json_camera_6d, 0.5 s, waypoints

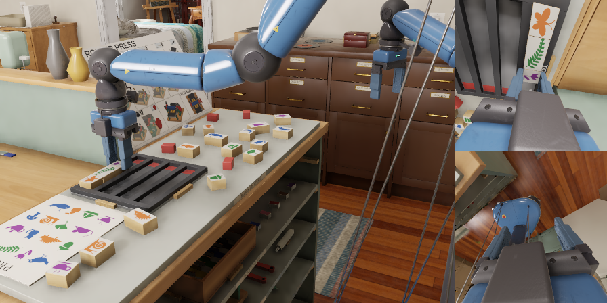R 465 -175 1348, 3 93 37, 81 -24 54, 94. L -248 24 1059, 3 93 38, -87 -16 46, 33. Base. Camera 456, -3 -93 -37
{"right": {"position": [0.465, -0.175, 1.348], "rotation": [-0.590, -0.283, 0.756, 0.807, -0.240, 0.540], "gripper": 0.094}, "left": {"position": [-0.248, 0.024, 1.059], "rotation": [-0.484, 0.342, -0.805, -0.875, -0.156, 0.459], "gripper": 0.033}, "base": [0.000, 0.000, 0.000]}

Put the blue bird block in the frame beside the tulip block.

{"right": {"position": [0.464, -0.175, 1.348], "rotation": [-0.590, -0.283, 0.756, 0.807, -0.241, 0.540], "gripper": 0.094}, "left": {"position": [-0.249, 0.019, 1.055], "rotation": [-0.484, 0.335, -0.808, -0.875, -0.158, 0.458], "gripper": 0.048}, "base": [0.000, 0.000, 0.000]}
